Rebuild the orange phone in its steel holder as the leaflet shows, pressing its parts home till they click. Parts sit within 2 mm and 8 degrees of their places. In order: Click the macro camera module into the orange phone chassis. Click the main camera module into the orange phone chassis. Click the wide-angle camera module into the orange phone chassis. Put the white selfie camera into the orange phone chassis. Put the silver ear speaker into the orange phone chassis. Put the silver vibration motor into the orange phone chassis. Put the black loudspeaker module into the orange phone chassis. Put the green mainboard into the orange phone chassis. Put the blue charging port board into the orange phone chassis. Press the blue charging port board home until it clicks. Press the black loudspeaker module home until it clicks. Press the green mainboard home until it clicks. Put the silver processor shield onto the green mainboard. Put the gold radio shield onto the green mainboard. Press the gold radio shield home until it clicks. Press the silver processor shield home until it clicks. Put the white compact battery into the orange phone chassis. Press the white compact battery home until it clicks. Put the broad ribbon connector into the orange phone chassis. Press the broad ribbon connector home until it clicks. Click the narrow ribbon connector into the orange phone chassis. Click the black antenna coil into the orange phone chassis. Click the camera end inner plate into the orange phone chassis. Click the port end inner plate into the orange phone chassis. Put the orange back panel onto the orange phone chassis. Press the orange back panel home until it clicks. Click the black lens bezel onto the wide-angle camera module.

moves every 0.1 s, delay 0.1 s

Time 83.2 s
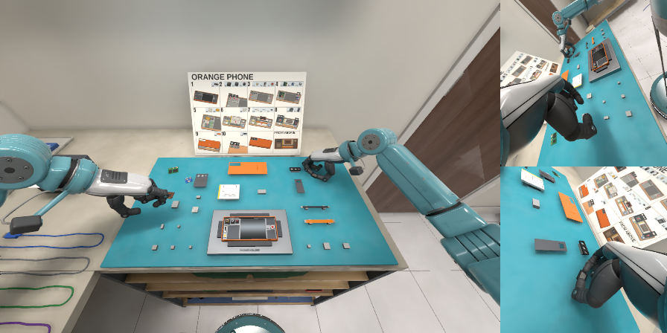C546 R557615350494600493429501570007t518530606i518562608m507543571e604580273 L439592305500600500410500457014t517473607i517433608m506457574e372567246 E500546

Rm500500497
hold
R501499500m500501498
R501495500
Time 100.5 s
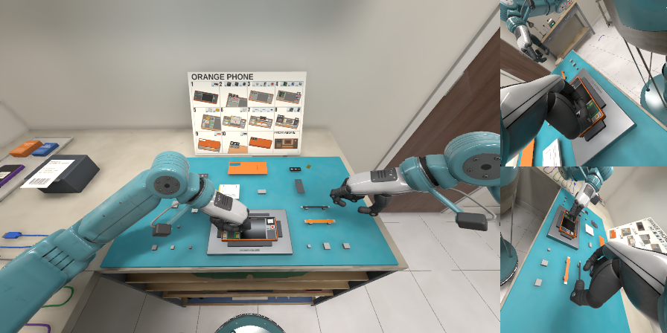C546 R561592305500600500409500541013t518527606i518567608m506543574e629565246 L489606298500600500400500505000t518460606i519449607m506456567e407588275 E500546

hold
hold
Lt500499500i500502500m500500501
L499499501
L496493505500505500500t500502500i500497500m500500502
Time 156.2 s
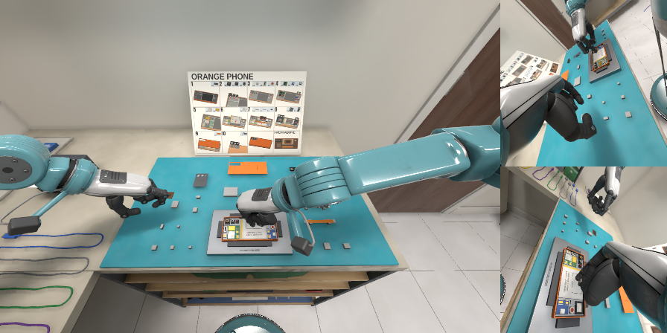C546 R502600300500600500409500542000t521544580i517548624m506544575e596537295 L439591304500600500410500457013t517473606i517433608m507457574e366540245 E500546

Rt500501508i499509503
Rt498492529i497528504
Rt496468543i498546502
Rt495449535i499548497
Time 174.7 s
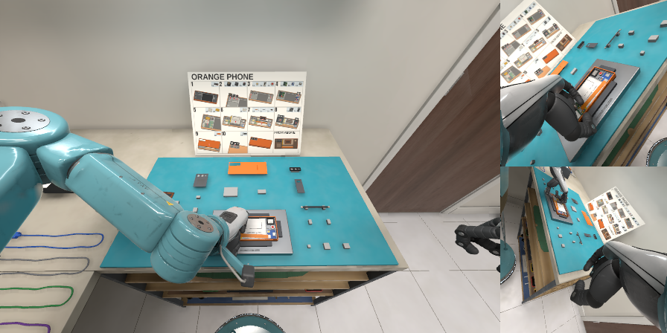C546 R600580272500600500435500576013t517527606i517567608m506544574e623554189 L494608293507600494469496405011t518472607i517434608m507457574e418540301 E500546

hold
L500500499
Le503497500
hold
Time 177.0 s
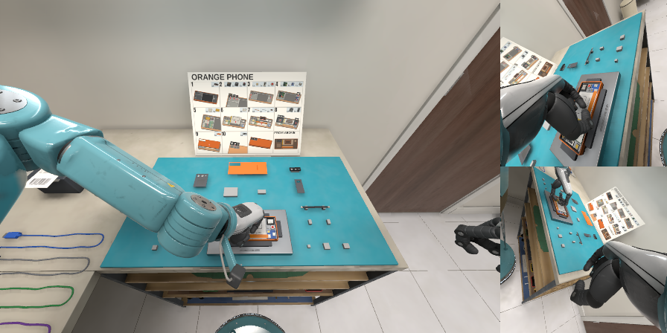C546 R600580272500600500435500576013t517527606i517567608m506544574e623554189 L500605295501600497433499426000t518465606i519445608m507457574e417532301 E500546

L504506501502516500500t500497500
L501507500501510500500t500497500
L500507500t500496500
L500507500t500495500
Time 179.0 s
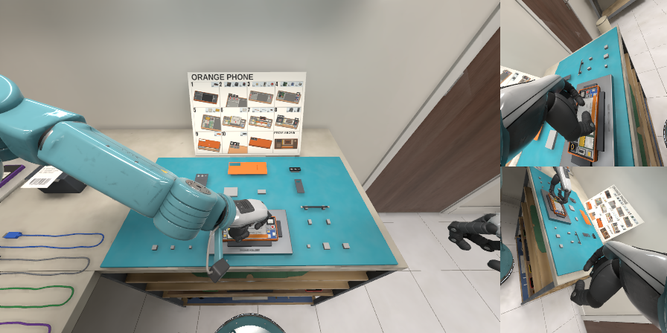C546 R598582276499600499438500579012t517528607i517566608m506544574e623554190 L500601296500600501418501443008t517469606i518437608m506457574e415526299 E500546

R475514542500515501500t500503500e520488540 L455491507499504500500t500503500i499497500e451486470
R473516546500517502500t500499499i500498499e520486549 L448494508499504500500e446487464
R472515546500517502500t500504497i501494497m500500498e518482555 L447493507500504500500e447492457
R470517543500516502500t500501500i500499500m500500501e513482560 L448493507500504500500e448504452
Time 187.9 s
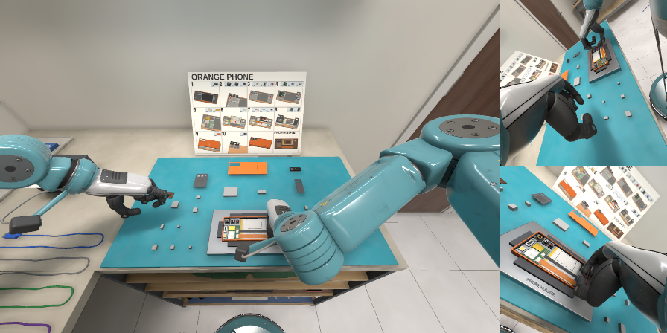C546 R513606298493600500504500600000t518536607i519557608m507543574e581543301 L439592304500600500409500457013t518473606i517433608m506457574e366535246 E500546

R493500500501482499500i500495500e507490498
R493500500500482499500t499502500
R493499500500482499500t499503500i500498499
R493500500500482499500t500504500
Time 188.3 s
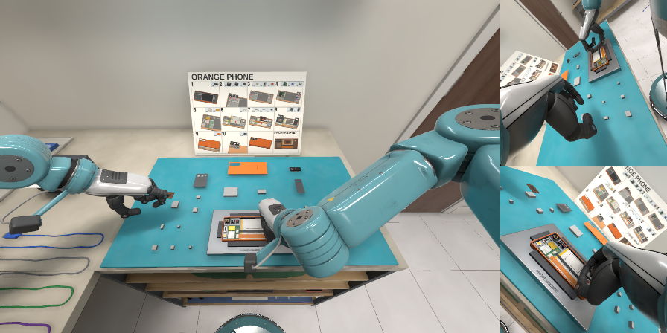C546 R509606298495600499475500597000t518539607i519552609m507543574e585538300 L439592304500600500409500457013t518473606i517433608m506457574e366535246 E500546

R493500500501482499500t501502498i501497498
R493500500501483499500m500500498
R493500500501483499500m500500497
R493500501500482499500m500500497e504491497
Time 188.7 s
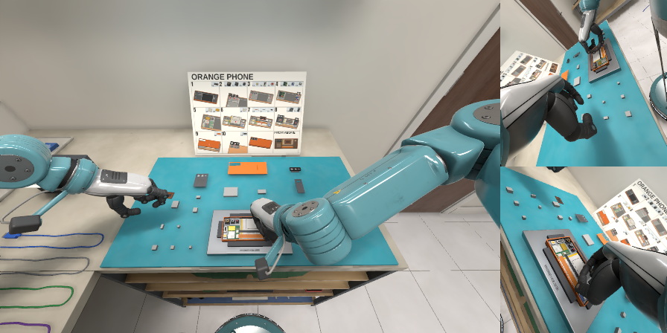C546 R507606298497600499451499587000t518540606i520551608m507543573e587536299 L439592304500600500409500457013t518473606i517433608m506457574e366535246 E500546

R493500500500482499500t500502499m500500497e503488498
R493500500501483499500m500500497
R493500500501483500500
R495502500501482500500m500501498
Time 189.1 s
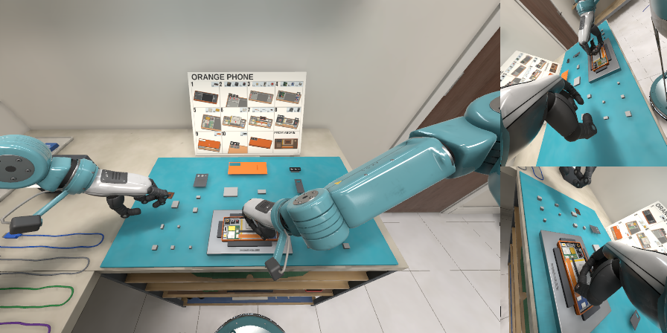C546 R504606298499600500433500574000t518539606i520551608m507543570e588532298 L439592304500600500409500457013t518473606i517433608m506457574e366535246 E500546

R497504500501483499500
R499506500500489499500
R499506500
R500506500i500499499
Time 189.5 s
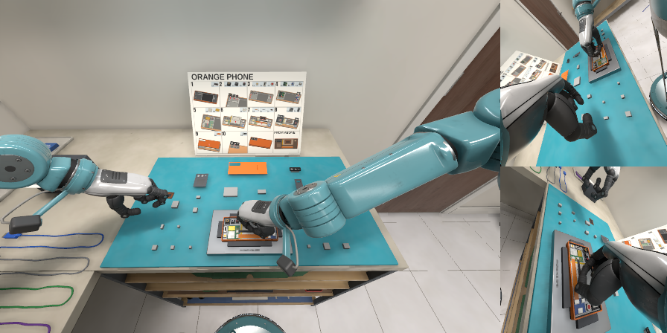C546 R502608298500600501418500557000t518539606i520551608m507544568e589530298 L439592304500600500409500457013t518473606i517433608m506457574e366535246 E500546

R500507499t500501499
R501509499t500505497i500496498m500500501
R501511499t502513493i502489494
Rt503520488i504484489m500500499
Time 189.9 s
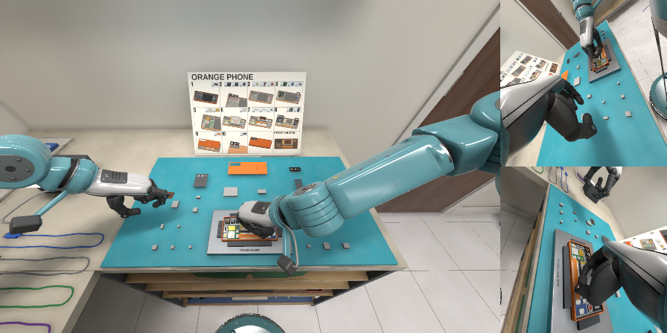C546 R502609299499600501418499557000t518539605i520550606m507544568e589532298 L439592304500600500409500457013t518473606i517433608m506457574e366535246 E500546

R501509499i504484489m500500498
R501502499t502514492i502490493m500500499e498497501
R501494499t501502498i500502499m500500502e498490500
R501487500t500492502i498511501e498487498
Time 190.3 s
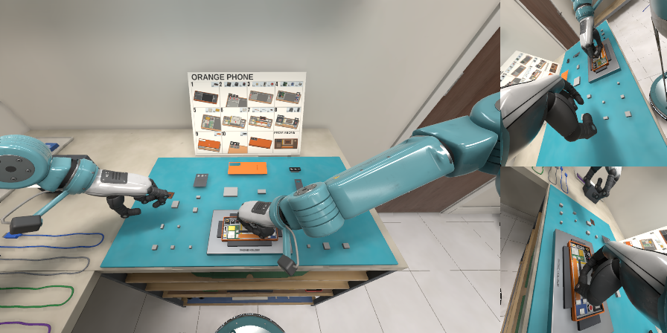C546 R502609298499600500418499557000t518540605i520550606m507544567e589531298 L439592304500600500409500457013t518473606i517433608m506457574e366535246 E500546

R500482499t500491503i498512502m500498505e500485497
R500488500e500489498
Rt500496500m499499504e501495500
hold
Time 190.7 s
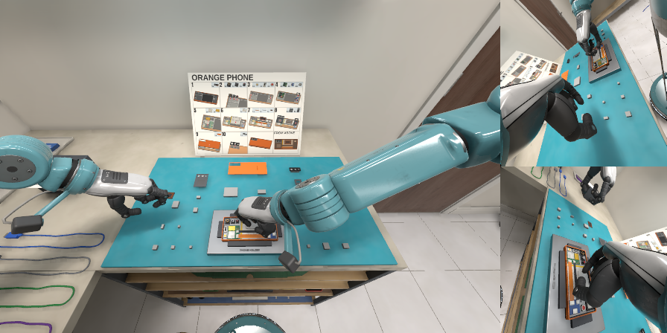C546 R502604298500600500418500557004t518533607i518561608m507542572e589527297 L439592305500600500409500458013t518473606i517433608m506457574e366535246 E500546

hold
R500499499m500501501
hold
R503496500t499495501i499504500 L499504505499503500500t499506500i499495499
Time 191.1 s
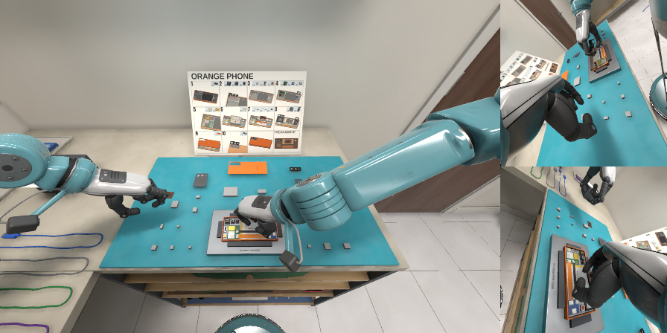C546 R502603298500600500418500557006t518532606i518563608m506543574e589525297 L439591304500600500409500457013t518473606i517433608m506457574e366535246 E500546

R508488501500499500500 L497509515498508499500t498510501i499490500e505492518
R520485503500498500500t500496500 L496513523496512498500t498510501e509490529
R536489505500497500500 L495516528495515499500t499506500i499494500
R547493506500496500500 L494518530494516499500
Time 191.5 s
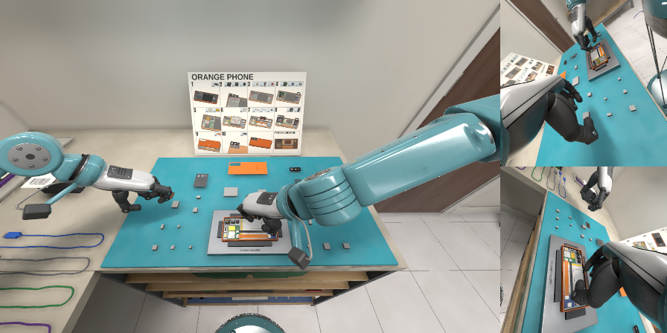C546 R507599299500600501417500556012t517527607i517566608m506543574e594522294 L438595310501600496406500467026t516481607i516425608m506457574e368533253 E500546

R549493506500496500500 L495518531494516499500
R549493505499496500500e546499457 L495518530494517499500
R549493505499496500500e546513453 L495519529495517500500
R549494506500496500500e543524451 L497520525495514500500
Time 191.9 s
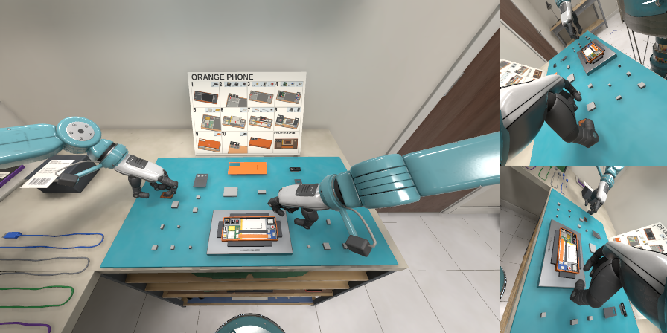C546 R527596301500600501414499551013t518527606i517567608m506543574e614519278 L435602322501599487400500490029t516483607i516423608m506457574e377534271 E500546

R549494506500496500500e536528452 L498521518496511501500
R548494505499496499500e528525453 L498516510498507501500
R546494505499496499500 L499508504
R540495504500496499500
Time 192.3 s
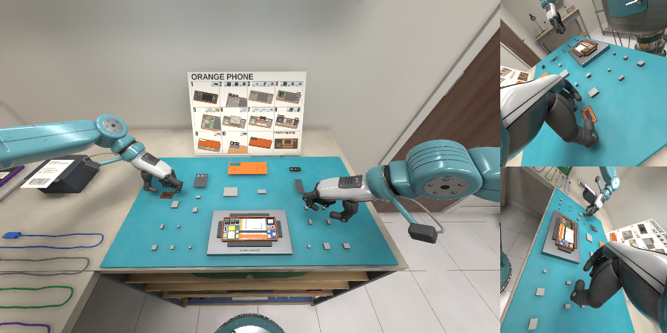C546 R547593303499600500411499546013t518527606i517567608m506543574e629529257 L434610329498598480400500508029t516484607i516423608m506457574e387539283 E500546

R531496504500497499500
R520498503500498499500
R509499501
hold
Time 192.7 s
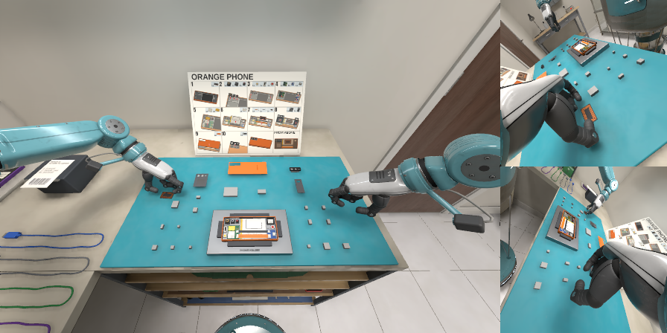C546 R561591304499600500409499542013t518527606i517567608m506543574e633534246 L434611330498598481400499508029t516484607i516423608m506457574e387539283 E500546

R500500500
hold
L499502500
L499507500501500500500
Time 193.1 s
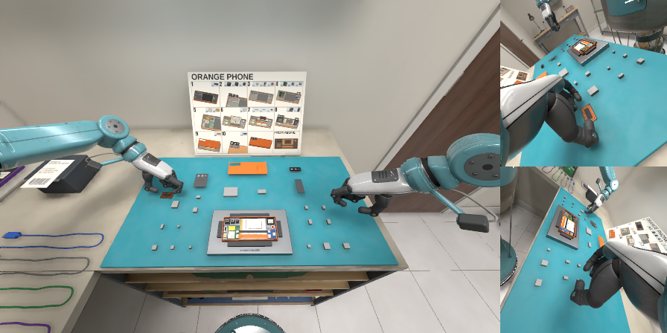C546 R561591304499600500409499542013t518527606i517567608m506543574e634534245 L434611330498598481400499508029t516484607i516423608m506457574e387539283 E500546

L499511501
L499511500
L500507500
hold
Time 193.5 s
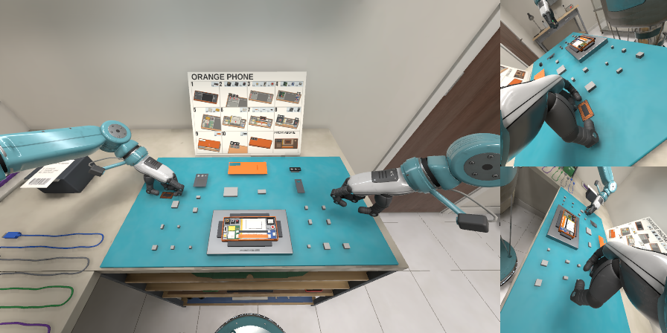C546 R561591304500600500409499542013t518527606i517567608m506543574e634534245 L434614330498598482400499508029t516484607i516423608m506457574e387541283 E500546

L500503500
Lt500498500i500503500
Lt501495500i501505500
Lt500495500
L501503499t500494500i501505500
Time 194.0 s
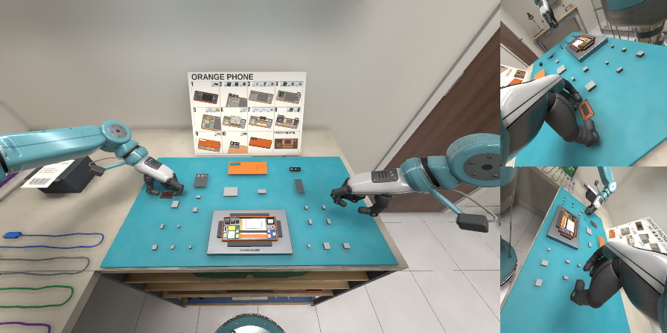C546 R561591304500600500409499542013t518527606i517567608m506543574e634534246 L434614330498598482400499508026t517482607i516426608m506457574e387541284 E500546

Li501505500
Li500505500
Lt500499500i500502500
Lt499500499m500500499
Lt499499499i500502499m500500497
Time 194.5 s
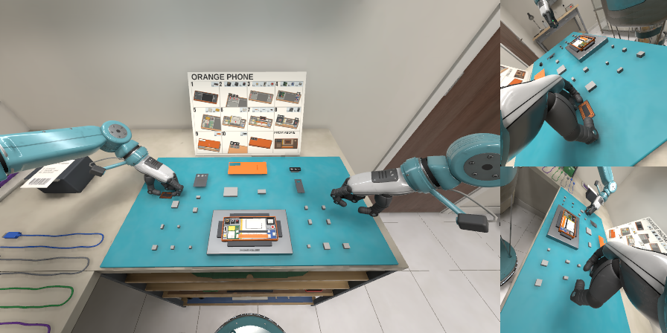C546 R561591304500600500409499542013t518527606i517567608m506543574e634534246 L434614330498598482400499508022t517480607i517429608m506457574e387541284 E500546

Lt500498499i501504499
Lt500497500m500500497
Lm500500497
hold
L500502499i500504499m500500497
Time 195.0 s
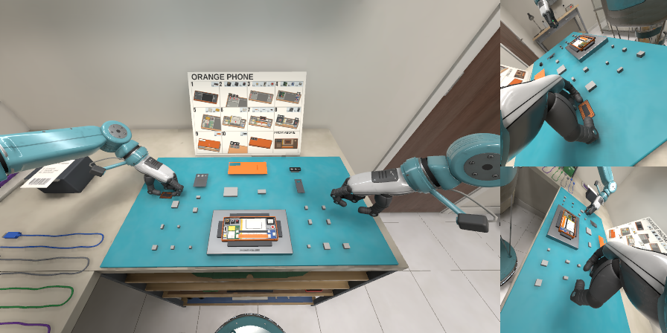C546 R561591304500600500409499542013t518527606i517567608m506543574e634534246 L434614330498598482400499508022t517479606i517429608m506457571e387541284 E500546

L500498499
L500492499e499493499
L500481499m500499498e498488499
L502471499t499498499m500499499e496485496
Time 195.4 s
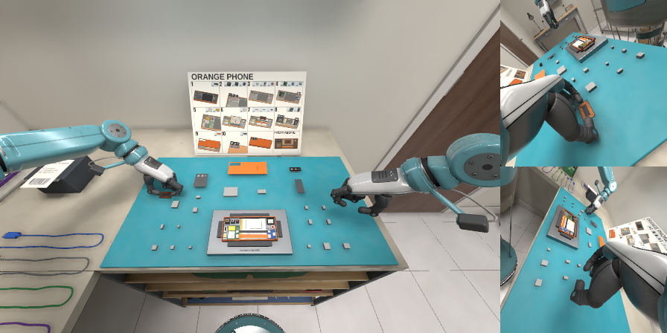C546 R561591304500600500409500542013t518527606i517567608m506543574e634534245 L434612330498598482400499508021t517479607i517429608m506457568e387538283 E500546

L510464496500499500500e495482494
L522463492500498500500m500500501
L536476486
L546491482499499500500
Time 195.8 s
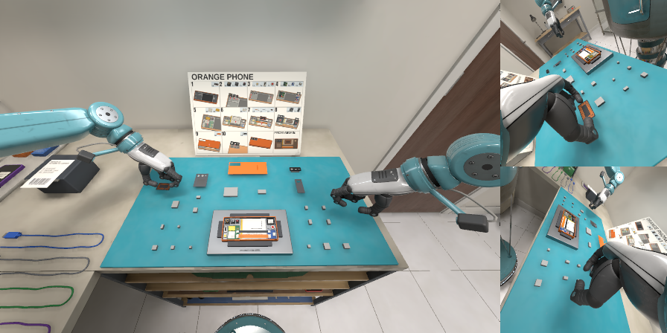C546 R561591304500600500409499542013t518527606i517567608m506543574e634534246 L438599328498598482400499506022t517479607i517429608m506456567e385533281 E500546

L551498480499499500500e510492509
L552500480500498499500e513490511
L552500480500498499500
L551500480
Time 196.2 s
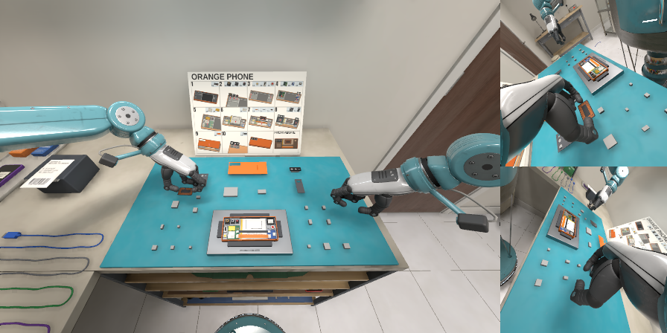C546 R561591304500600500409500542013t518527606i517567608m506543574e633534246 L461597319498598481400499504022t516479607i517429608m506456568e391528286 E500546

L551500480500499499500
L552500480500498499500e527488517
L552500480m500500499
L550501481500498500500
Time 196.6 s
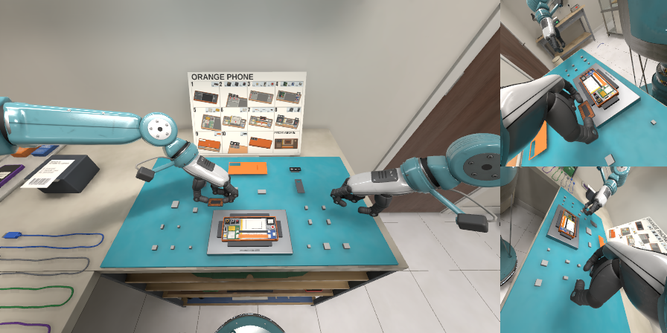C546 R561592304500600500409500542013t518527606i517567608m506543574e634534246 L481597311498598481400499502022t516479607i517429608m506456568e399526291 E500546

L544508484
L536516486e533499514
L523522491500499499500e524503510
L512521495
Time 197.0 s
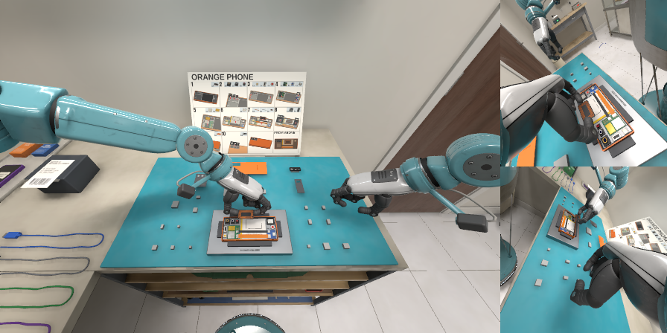C546 R561592304500600500409500542013t518527606i517567608m506543574e634534246 L499601304498598481400498501022t516479607i517429608m506456567e414523298 E500546

L504514498
hold
Lm500500501
hold
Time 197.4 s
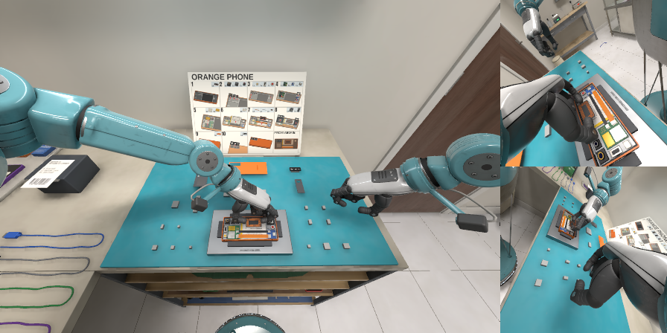C546 R561592304500600500409500542013t518527606i517567608m506543574e634534246 L503607303499598481400499500022t516479607i517429608m506456567e418525300 E500546

L500500500
L500503500
L501505500
hold
hold
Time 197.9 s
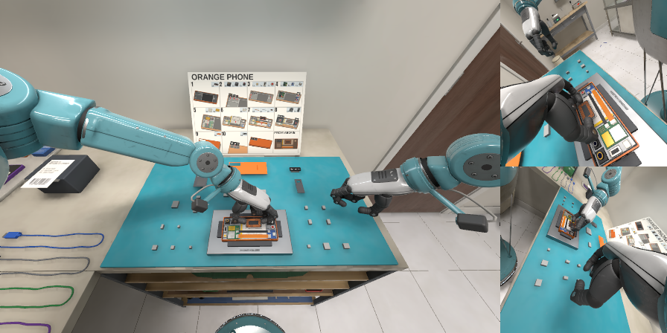C546 R561592305500600500409499542013t518527606i517567608m506543574e634534246 L503608303499598481400499500022t516479607i517429608m506456568e418526300 E500546

hold
Lt500499500i500502500
Lt499500500i500501500
Lt500501500i500499500
Lt500502500i500498500
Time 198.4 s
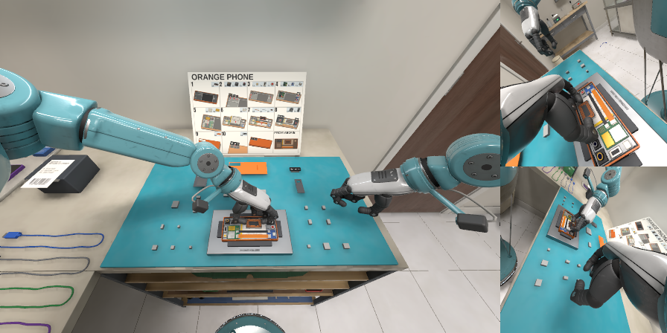C546 R561592304500600500409499542013t518527606i517567608m506543574e634534246 L503608303499598481400499500022t516479607i517429608m506456568e418526300 E500546

Lt500503500i500497500
Li500495500m500500503
Lt500502499m500501505
Lm500501505
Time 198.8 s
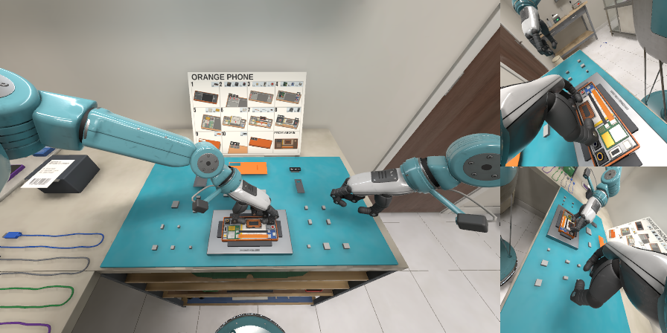C546 R561592304500600500409499542013t518527606i517567608m506543574e634534246 L503608303499598481400499500027t516482607i517425608m506456569e418526300 E500546

Lm500500504
hold
hold
hold
L500500500501500500500t500497500i500503500
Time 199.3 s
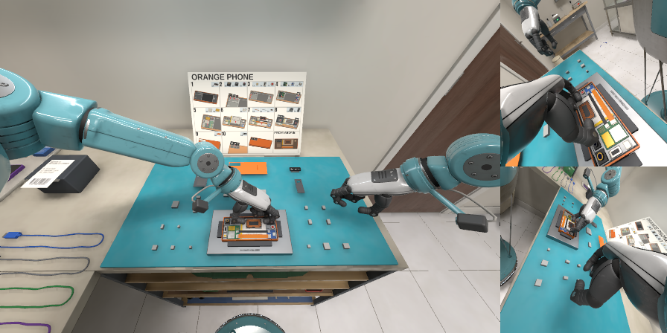C546 R561592305500600500409499542013t518527606i517567608m506543574e634534246 L503608303499598481400499500028t516483606i517424608m506456574e418526300 E500546

L500500500503500500500t501492500i501509500
L500499500505500500500t501493500i500502499
L500499499506500500500t501492498i501508497m500500498
L500500499507500500500t500500499i500504500m500500501
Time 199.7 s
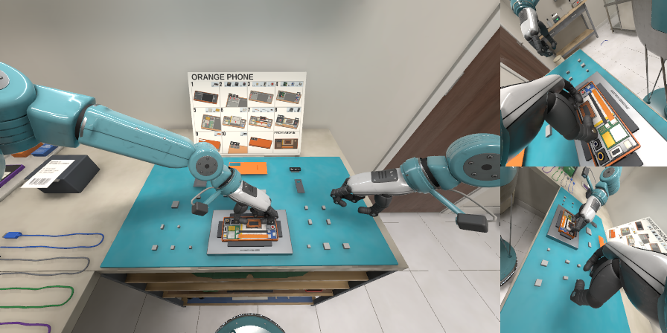C546 R561592305500600500409499542013t518527606i517567608m506543574e634534246 L503608303499599486400499500019t517476606i517429608m506456574e419524300 E500546

L500500499507500500500t500501500m500500501
L500500499507500500500t500500501i500502501
L500500499506500500500t500498501
L500500500506500500500t500496500
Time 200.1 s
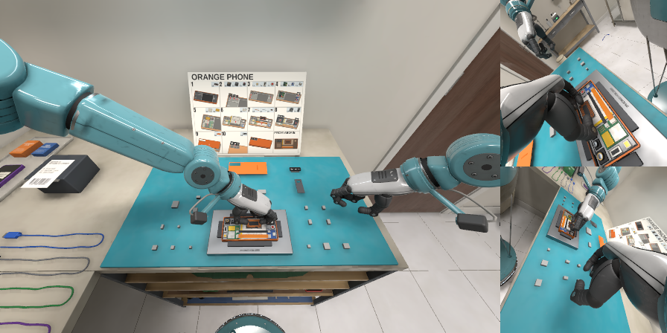C546 R561592305500600500409500542013t518527606i517567608m506543574e634534246 L503608303500600496400499500015t517475606i517433608m506456574e423516299 E500546

L499502500t500494498i501508497m500500498
L500505499t500499500i500501500m500501500
L500507500t500497499i500504499m500500499
L500507501t500501501i499496502m500500501
